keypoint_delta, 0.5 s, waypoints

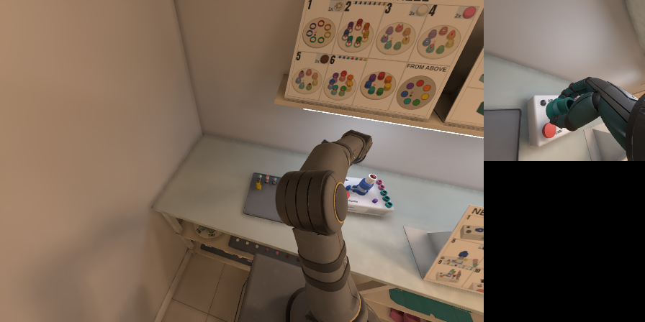R 386 523 429, -2 100 0, 82 1 57, 29, tips 13 18 104, 21 60 105, 6 60 105. Base. Head 17 49. Camera 734, 0 75 66, 100 0 0

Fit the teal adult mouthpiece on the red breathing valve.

R589484487535501496472499507t504536485i497481494m499481492 B500500500
